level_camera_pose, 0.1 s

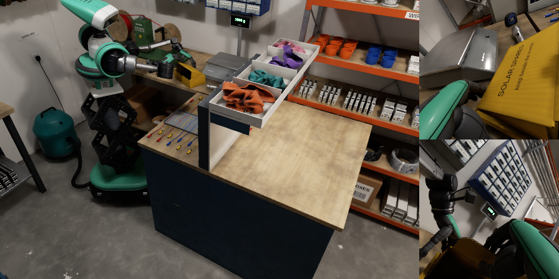R -232 958 2082, 65 57 50, 45 -82 34, 18, tips 15 29 124, 21 61 125, 4 63 125, -12 62 122, -28 65 109. L -171 1063 2209, -3 97 -25, -99 0 12, 96, tips 15 12 123, 21 -106 124, 4 -106 126, -13 -106 122, -28 -102 104. Base. Camera 1982, 1 63 78, 100 -1 0
R442739770565557550545418534018t500500500i500500500m500500500r500500500l500500500 L457766802497597475401500512096t500500500i500500500m500500500r500500500l500500500 B500500500

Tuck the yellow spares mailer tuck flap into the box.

R442739770565557550545418534009t500505500i500495500m500495500r500495500l500494500 Lt500500501i500500501l499497498
